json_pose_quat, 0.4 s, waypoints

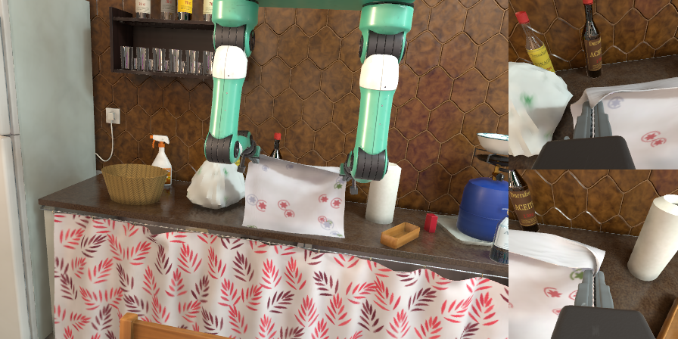R 377 -181 238, 87 6 -48, 7 -100 0, 2. L 377 182 268, 87 -7 -49, -7 -100 0, 2. Base. Camera -1062 -76 602, 95 17 -25, 19 -98 7
{"right": {"position": [0.377, -0.181, 0.238], "rotation": [0.019, -0.861, -0.029, -0.508], "gripper": 0.002}, "left": {"position": [0.377, 0.182, 0.268], "rotation": [0.019, 0.861, -0.032, 0.507], "gripper": 0.002}, "base": [0.000, 0.000, 0.000]}

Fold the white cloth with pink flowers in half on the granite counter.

{"right": {"position": [0.423, -0.176, 0.205], "rotation": [0.021, -0.867, -0.054, -0.494], "gripper": 0.001}, "left": {"position": [0.410, 0.186, 0.241], "rotation": [0.012, 0.871, -0.020, 0.491], "gripper": 0.000}}
